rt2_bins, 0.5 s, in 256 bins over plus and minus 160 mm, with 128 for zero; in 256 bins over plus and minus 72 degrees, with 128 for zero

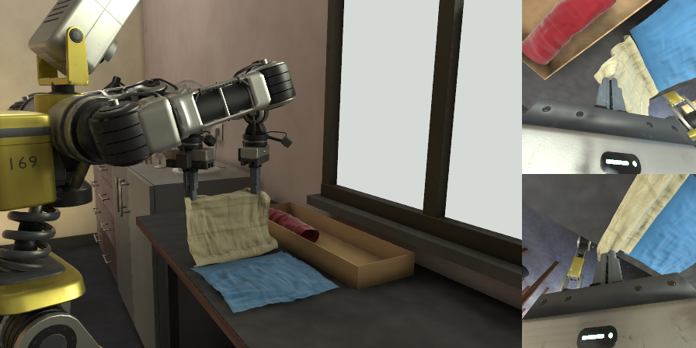R 335 -10 160, 0 0 -100, 46 -89 0, 2. L 510 -64 158, 0 0 -100, -88 -47 0, 2. Base. Camera -297 -887 414, 70 69 -18, 71 -71 1

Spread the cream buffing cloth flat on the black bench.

0 149 194 62 128 128 128 254 148 195 62 128 128 128 252 128 128 128
